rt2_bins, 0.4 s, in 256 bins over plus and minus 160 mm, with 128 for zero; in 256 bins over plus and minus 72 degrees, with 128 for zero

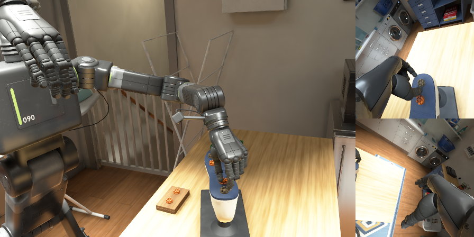R 441 -153 1359, 0 0 -100, 100 0 0, 96, tips 15 -12 123, 21 106 124, 4 106 125, -13 107 122, -28 104 102. L 592 180 1034, 0 0 -100, -88 48 0, 16, tips 15 -25 124, 15 -68 126, 6 -44 75, -10 -40 66, -21 -39 60. Base. Camera 949 -421 1480, -60 72 -35, 78 62 -6

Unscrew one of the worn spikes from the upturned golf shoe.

0 128 128 128 128 128 128 0 128 128 128 128 128 128 128 128 128 128 128 128 128 128 128 128 128 115 128 128 128 211 128 128 128 128 128 128 128 128 128 128 128 128 128 128 128 128 128 128
